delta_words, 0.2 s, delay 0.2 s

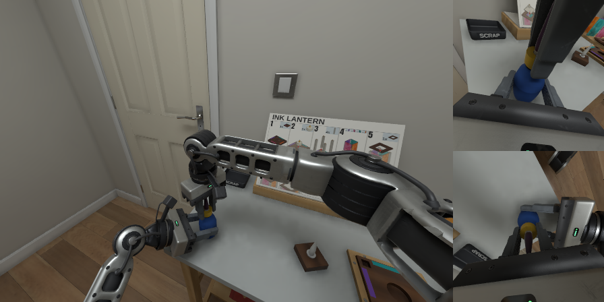R -57 354 310, 0 100 0, -72 0 -69, 31. L -54 412 313, 79 37 49, 53 0 -85, 53. Base. Camera 456, 0 46 89, 100 0 0

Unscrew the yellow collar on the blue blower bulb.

R left 1 ccw 52 close 31 L right 0 tipaway 0 close 10 B500500500
